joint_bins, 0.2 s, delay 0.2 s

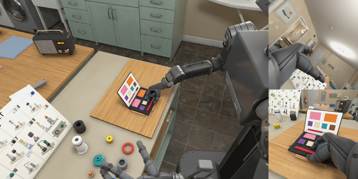R joints -18 33 -10 124 19 -47 62, 421 -186 33, 22 56 -80, 93 -36 0, 15, tips 13 20 105, 13 57 105, 6 37 59, -8 34 53, -18 33 48. L joints 3 31 29 138 49 -42 80, 471 307 451, 69 -72 10, -67 -68 -29, 81, tips 13 10 103, 18 -89 104, 3 -89 105, -11 -90 102, -24 -88 86. Torso joints 805. Base. Camera 403 485 862, 11 -67 -73, -99 -8 -7

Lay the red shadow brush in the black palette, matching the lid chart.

122 132 133 138 130 124 130 70 128 125 128 129 131 128 128 128 128 128 128 128 128 128 128 128 128 128 128 128 128 128 255 128 128 128 128 128 128 128 128 128 128 128 128 128 128 128 128 128 128 128
